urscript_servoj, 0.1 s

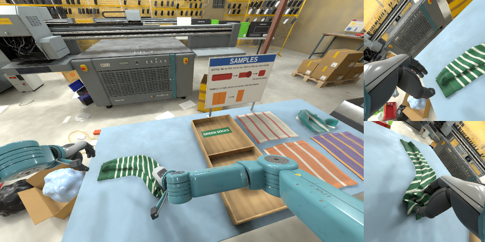R joints 60 11 -95 111 18 -76 68, 350 84 837, 1 1 -100, 80 60 1, 28, tips 16 24 124, 21 67 125, 4 67 125. L joints -8 84 -3 135 39 -65 68, 398 372 939, 0 0 -100, -98 -22 0, 45, tips 15 -17 124, 21 -76 125, 4 -77 125. Torso joints 322. Base. Head 0 42. Camera 146 0 1384, 74 0 -67, 0 -100 0
servoj([1.0458, 0.1967, -1.6581, 1.9304, 0.3099, -1.3184, 1.1782]) # right
rq_move(180) # right
set_thumb([0.016, 0.024, 0.124]) # right
set_index([0.021, 0.067, 0.125]) # right
set_middle([0.004, 0.067, 0.125]) # right
servoj([-0.1318, 1.4608, -0.0554, 2.3522, 0.6818, -1.1291, 1.1874]) # left
rq_move(137) # left
set_thumb([0.015, -0.017, 0.124]) # left
set_index([0.021, -0.076, 0.125]) # left
set_middle([0.004, -0.077, 0.125]) # left
set_torso([0.322])
set_base([0.000, 0.000, 0.0000])
set_head([-0.0011, 0.7346])

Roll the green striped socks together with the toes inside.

servoj([1.0460, 0.1912, -1.6572, 1.9127, 0.3193, -1.3104, 1.1716]) # right
rq_move(198) # right
set_thumb([0.016, 0.028, 0.124]) # right
set_index([0.021, 0.065, 0.125]) # right
set_middle([0.004, 0.064, 0.125]) # right
servoj([-0.1282, 1.4593, -0.0575, 2.3517, 0.6827, -1.1304, 1.1856]) # left
rq_move(136) # left
set_index([0.021, -0.077, 0.126]) # left
set_head([0.0007, 0.7328])
